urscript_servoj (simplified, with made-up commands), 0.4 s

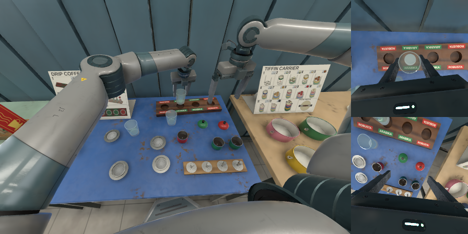R joints 116 61 -104 120 104 -92 58, 498 -338 238, 0 0 -100, 0 -100 0, 128. L joints 94 -13 -100 55 86 -78 69, 711 -187 128, 26 0 -97, 0 -100 0, 66. Torso joints 673. Base. Head -13 49. Camera 132 -21 595, 64 -15 -76, -22 -97 0
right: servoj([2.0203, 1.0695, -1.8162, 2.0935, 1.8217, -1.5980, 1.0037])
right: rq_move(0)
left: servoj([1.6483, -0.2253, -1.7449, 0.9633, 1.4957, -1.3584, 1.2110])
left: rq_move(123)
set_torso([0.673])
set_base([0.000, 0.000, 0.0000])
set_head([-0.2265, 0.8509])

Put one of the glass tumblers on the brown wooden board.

right: servoj([2.0200, 1.0705, -1.8162, 2.0933, 1.8217, -1.5976, 1.0023])
left: servoj([1.6386, -0.2269, -1.7482, 0.9582, 1.4858, -1.3499, 1.2096])
left: rq_move(139)
set_base([0.000, 0.000, -0.0004])
